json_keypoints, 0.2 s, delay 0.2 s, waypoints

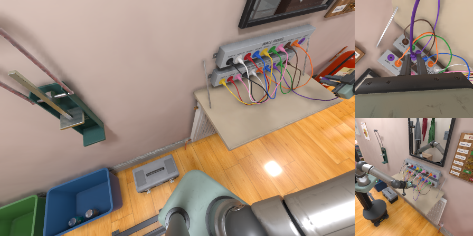R 791 -92 1036, 62 59 -51, -72 16 -68, 12. Camera -12 190 1476, 42 31 -85, 59 -81 0
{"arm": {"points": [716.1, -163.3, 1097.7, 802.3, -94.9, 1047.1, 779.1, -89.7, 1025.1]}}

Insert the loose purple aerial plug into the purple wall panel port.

{"arm": {"points": [753.4, -125.3, 1100.8, 845.4, -63.9, 1053.2, 832.4, -59.6, 1038.0]}}
